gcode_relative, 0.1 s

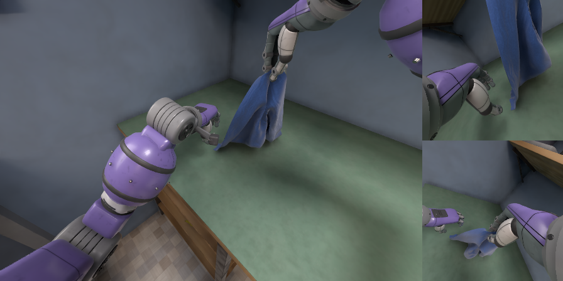R 567 -91 275, 9 3 -100, 96 27 10, 0, tips 15 42 123, 21 55 125, 4 52 124, -12 49 122. L 606 43 77, 33 -10 -94, -90 26 -35, 50, tips 15 -14 124, 21 -79 125, 4 -79 126, -13 -80 122. Base. Head 5 42. Camera 197 7 409, 74 7 -67, 9 -100 0

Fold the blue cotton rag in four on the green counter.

T2 G91 G1 X-3.6 Y-1.3 Z-0.4 A-0.3 B-0.4 C2.0 S50.1
